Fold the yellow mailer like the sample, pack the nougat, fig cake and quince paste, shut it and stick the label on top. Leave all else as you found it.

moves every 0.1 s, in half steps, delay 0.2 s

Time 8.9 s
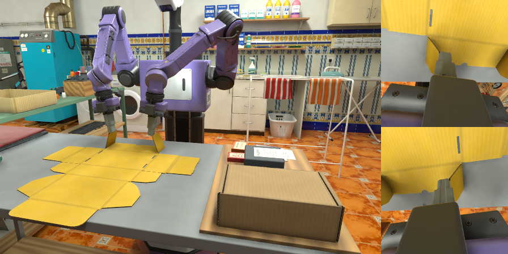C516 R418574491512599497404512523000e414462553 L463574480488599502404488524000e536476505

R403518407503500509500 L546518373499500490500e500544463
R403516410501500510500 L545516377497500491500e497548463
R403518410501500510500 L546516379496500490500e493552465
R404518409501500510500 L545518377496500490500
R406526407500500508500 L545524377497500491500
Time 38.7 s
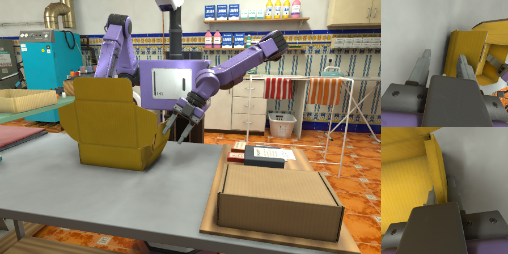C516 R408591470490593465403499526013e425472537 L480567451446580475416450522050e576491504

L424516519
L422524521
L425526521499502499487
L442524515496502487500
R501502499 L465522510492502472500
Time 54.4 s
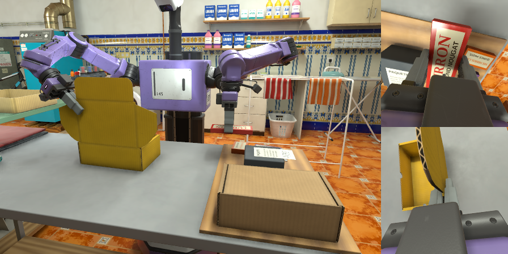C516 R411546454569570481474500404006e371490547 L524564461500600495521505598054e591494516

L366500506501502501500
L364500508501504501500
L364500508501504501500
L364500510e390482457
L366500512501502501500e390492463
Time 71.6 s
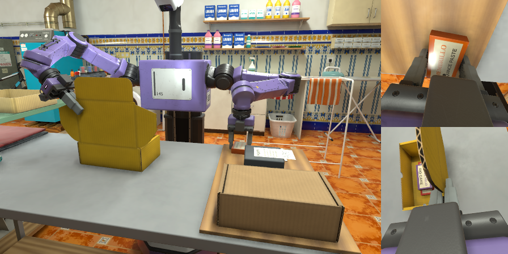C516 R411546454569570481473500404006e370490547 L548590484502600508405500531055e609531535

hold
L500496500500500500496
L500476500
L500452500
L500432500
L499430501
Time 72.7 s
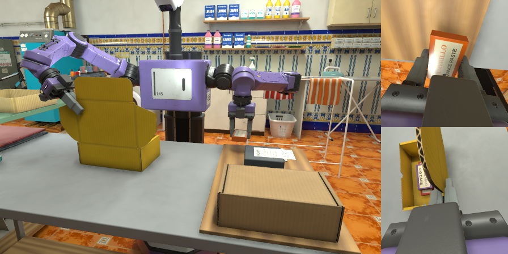C516 R411546454569570481473500404006e370490547 L548577484502600508405500531054e609530535

L499470499500510500500
L492442497500520500500
L475424489499532499500
L452430483500540500500e476400453
L428452473500544500500e457378436
L407472465500546500500e438382423
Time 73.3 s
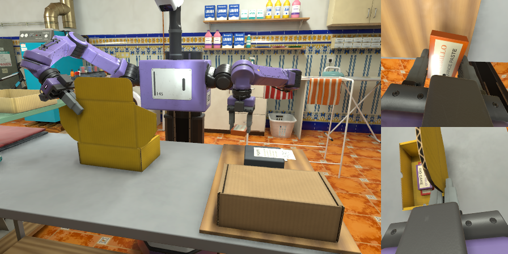C516 R411546454569570481473500404006e370490547 L546569483504600507409500542054e608520531

L393490460500546500500e420394413
L384498457499546501500
L381500457500546503500
L381500457500546503500
L383500458500546503500e399470423
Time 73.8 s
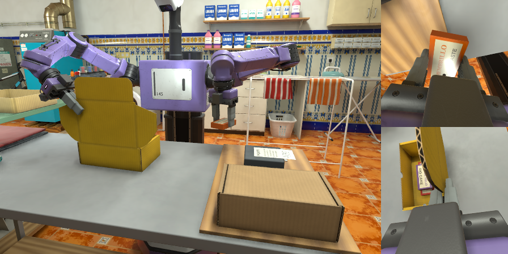C516 R411546454569570481473500404006e371490547 L526564476507600506428501569054e591498513

L383500458499546501500e399482429
L381500462499546501500e397492436
L379502468499546501500e393496443
L376502477500546503500e391502450
L371502484500544503500e390508457
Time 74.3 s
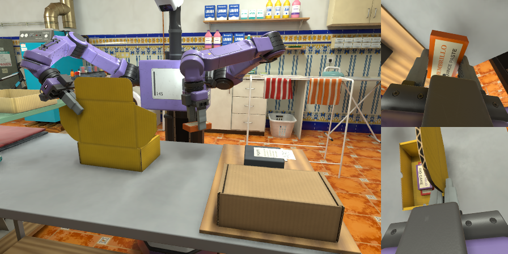C516 R411546454569570481473500404006e370490547 L498564467509600504458500591054e568493499

L370502494499544501500e389510464
L368502503499544501500e387514471
L367502510499544501500e387516479
L367502513499542501500e386520487
L368502515499542501500e383524495
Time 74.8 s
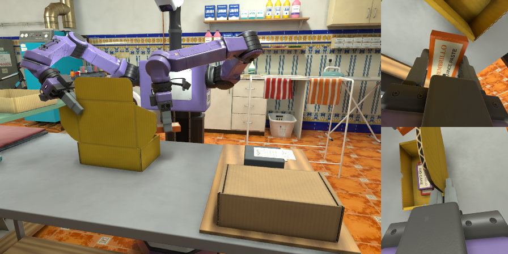C516 R411546454569570481473500404006e371490547 L471564466509600501490499599054e544495491

L368504515499542501500e384528502
L373516516499540501500e384538508
L384534513499538501500
L416566509499526501500
L453588504499516501500
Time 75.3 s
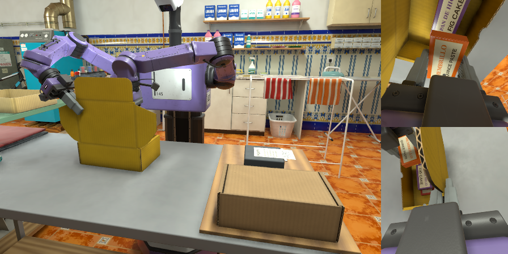C516 R411546454569570481473500404006e371490547 L446565469509600499517499599054e519501492

L484592498
L499574499e496542490
L503546497e501526493
L503522500500500500514
L501506499
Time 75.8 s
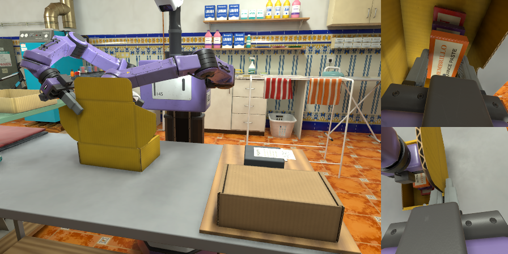C516 R411546454569570481473500404006e371490547 L437582470508600498527500596054e513511491

hold
hold
hold
hold
L506470500
L514440500500500503496
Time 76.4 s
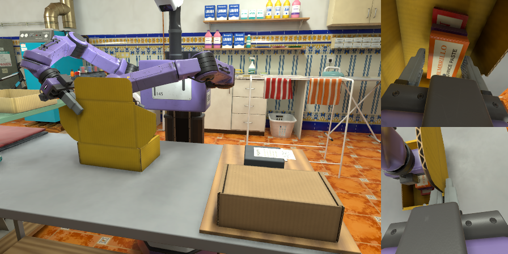C516 R411546454568570481473500404006e371490547 L437583470509600498527500596068e512511491

L527408496500500506500e542450497
L544398490503500509485e567452493
L567406482506500517500
L586424474508500526485
L601442468511500534500
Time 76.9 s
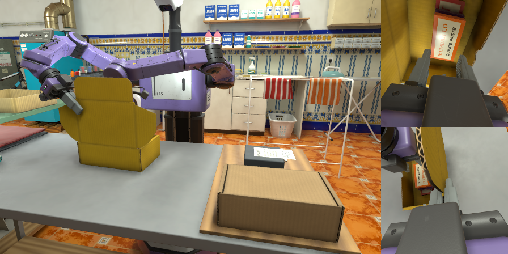C516 R411546454569570481473500404006e371490547 L445565468502600499527500596036e522503490

L606450465511500537485e666514494
L609456465511500540500e661528504
L609456463510500538489e653538515
L608458455512500538500
L601458445511500537495
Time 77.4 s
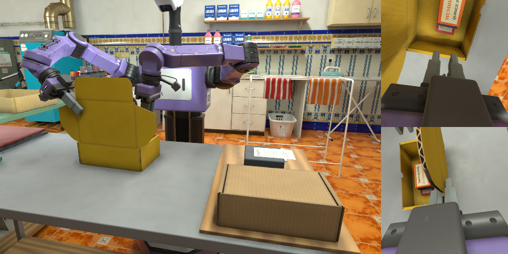C516 R411546454569570481473500404006e371490547 L465555462477597506527501596005e556504489

L587466426513500535500
L568472407510500533500
L549482390508500528500
L530488386505500525500e472530480
L496500405506500520500
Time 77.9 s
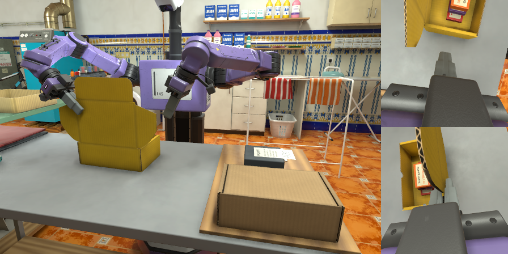C516 R411546454569570481473500404006e370490547 L482548445453587513527500596000e571511493

L464510432504498516500
L441518466
L438520488
L456514501
L476508504
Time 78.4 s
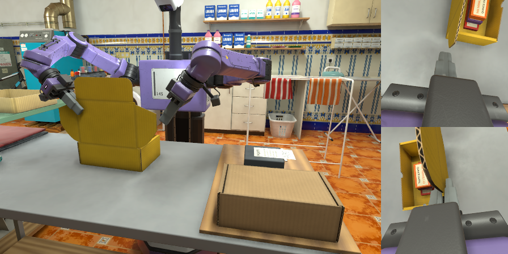C516 R411546454569570481473500404006e371490547 L477550432444582516526499596000e560515488

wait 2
L500498500
L500498500
L501498504500504500500
L501500513500506500500
L500500525
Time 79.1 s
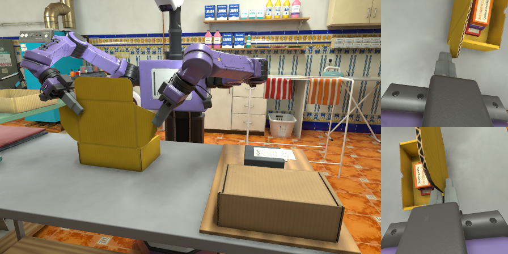C516 R411546454569570481473500404006e371490547 L474551432444582515526500597000e558515487

L496500535500502500525
L481500541
L467498541500500500540e508504503
L456498538500502500520
L449498534500502500513
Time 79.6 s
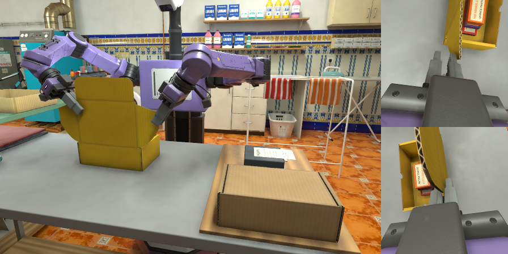C516 R411546454569570482474500403007e371490547 L472551438445582516528500596040e562515488

L449500525
L452500519500500503500
L457504514503498511500
L460506511506498520500
L466506508508498526500
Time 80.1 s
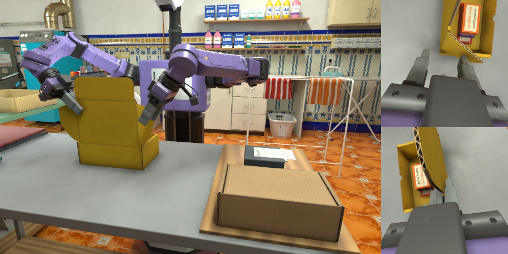C516 R411546454569570481474500403007e371490547 L463551444445582517530500596053e558515487

L466504508508500528494
L465502507508500528500
L465504504510500530488
L466504500510498530500
L470504496508498528486
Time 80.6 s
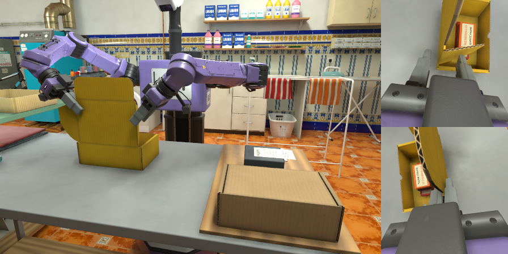C516 R411546454569570481474500404007e371490547 L455552446430568522529500596035e558522487

L476502493
L483502489501500510500
hold
hold
L499500499
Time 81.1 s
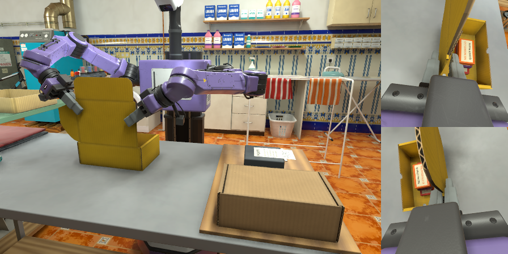C516 R411546454569570481474500404006e371490547 L450552444422557524529500596022e557526486

L500500500500500500478
hold
hold
L499500499500498500500
hold
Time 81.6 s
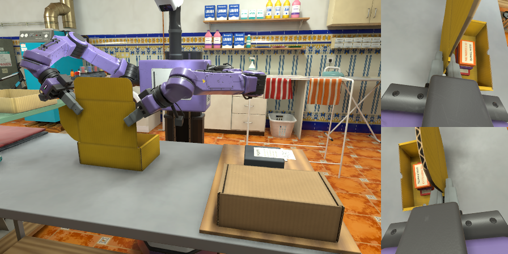C516 R411546454569570481474500404006e371490547 L450552444422557524530500596008e556526486

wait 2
R491500506500500500523
R477502517500500503540
R445506541503500511540
R416512566506500523540
R402516577507498527533
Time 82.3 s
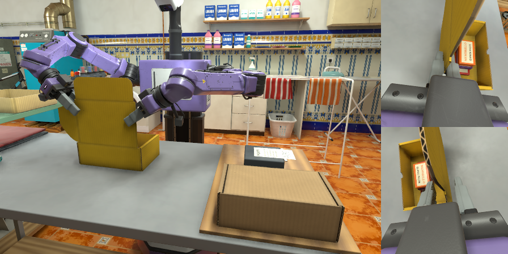C516 R409546456568571481474500404059e369490549 L450552444422557524529500596008e556526486

R409518576508498526500
R449514576506498517500
R492508578
R535502575
R558500564501500501500
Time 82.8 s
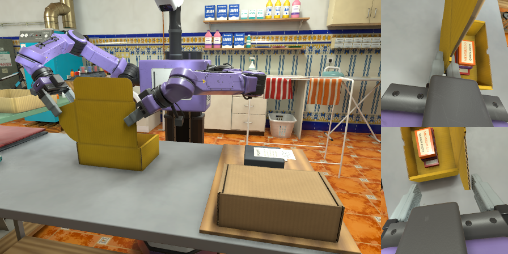C516 R393549471556581485474500403094e364486563 L450552444421557524529500596008e556526486

R572500541
R578498522
R573498509
R564500505 L500500500497498500500
R544506513e509494494 L501502510484498504500e527508507
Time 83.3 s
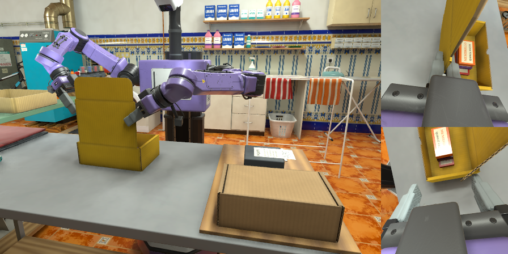C516 R405549481555582485474500404094e365482570 L450552444422557524530500596008e556526486

R525512526e504498501 L504502521470498507500e548512514
R513516535e493504524 L507504530459498510500
R507518538 L508506534455498511500
R507520535 L508508534453500512500
R507524533 L507512533453500512500
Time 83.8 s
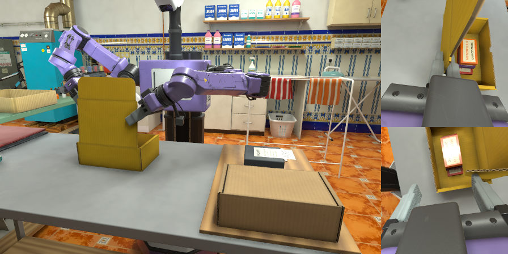C516 R413551485555582485474500403094e365481572 L451552447419557514529517594008e565528489

R508526531 L507514533455500514500
R508528531 L508516531455500514500
R507530530 L507520530455500514500
R507532527 L505522528453500512500
R505534525 L507524527455500511500
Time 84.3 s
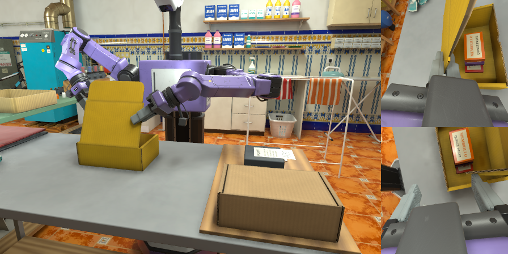C516 R414557492555582485474500403094e363483577 L453555454414551495525550583008e576530494

R501532524 L507524524456500512500e532522524
R474512520500500506500 L507524521459500512500
R450480512500500511500 L504524518463500511500
R448436495498502521500e518472530 L504522516469500508500
R463402474498502527500e528464514 L503518511474502508500
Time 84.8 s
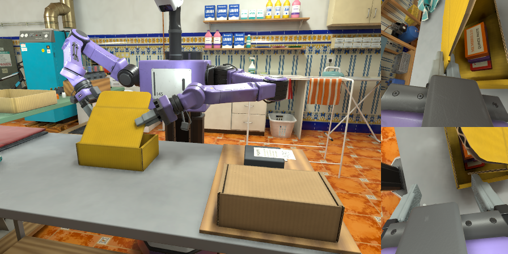C516 R413562497554583485474500403093e362484581 L454559459410539480520576562008e583534499

R486382457497502534500e545448495 L503510509483502506500
R509380449497502537500e560440475 L503506503
R541402448497504540500e567438457
R574432447497504540500e568448438
R604468451498504538500e566462421
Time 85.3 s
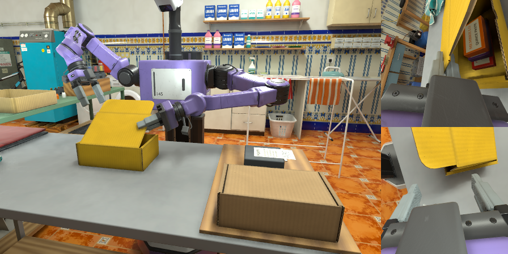C516 R408542491535592483473492404094e371473580 L454562461409533476517585550008e584536500

R619494456498504535500e571472413
R626508460497504534500e591468413
R625514461496504532500
R612512465496502530500
R594512472497502523500
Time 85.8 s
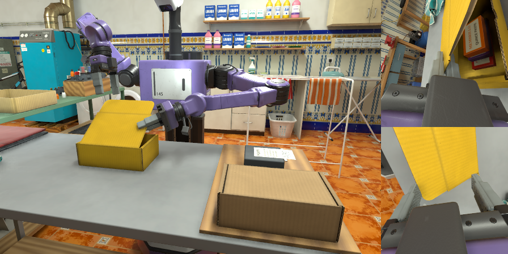C516 R432536480506598481474483405094e389465562 L455562461409533476517585550008e584536500

R560508483
hold
R506502497499500501500
hold
hold
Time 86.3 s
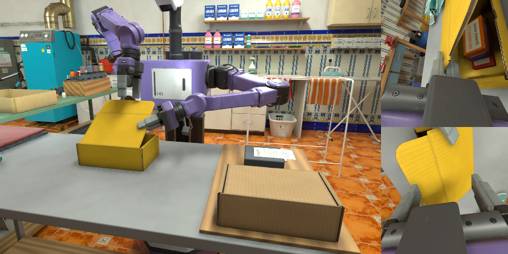C516 R445538477495598480475480405094e403462555 L455562461409533476517585550008e585536500

R500518497500496500500
R499538496500490500500
R499556501
R501560510
R503564520
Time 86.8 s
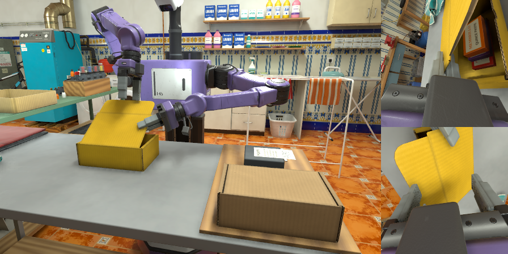C516 R445543476495598480479479405094e403463554 L455562461409533476517585550008e585536500

R503568520
R499566501
R494560477e504522462
R490550459
R488542450
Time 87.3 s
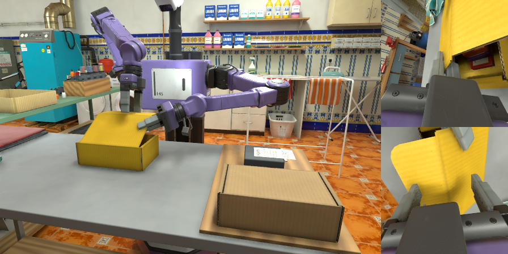C516 R445555478496598480479479404094e404465550 L455563461409533476517585549008e585537500

R488528448
R489518452
R492508458 L499498507
R493506467 L499500507499502501500
R496512484504500499500 L499506510491502503500
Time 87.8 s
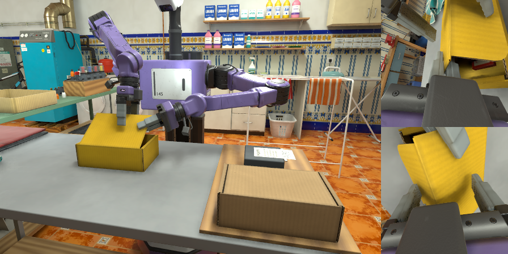C516 R443562468496598481479480404094e405470542 L455562460409533475517585550008e584537500

R500524500509500497500 L500514514482502504500
R501534513514500497500 L501518516473502507500
R503536517514502497500 L501520516472502505500
R503526514 L500516511480502506500
L500510508
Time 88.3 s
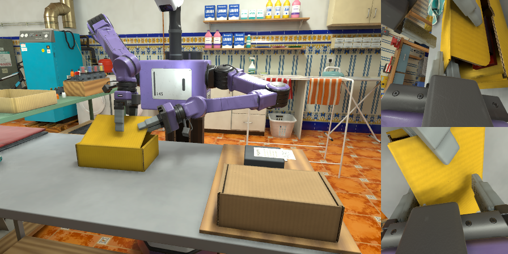C516 R443567468497599487479487403094e404474538 L455564462408527471514591540008e586543503

R501504501501500499500
hold
hold
L501500504500500500516
L507498507
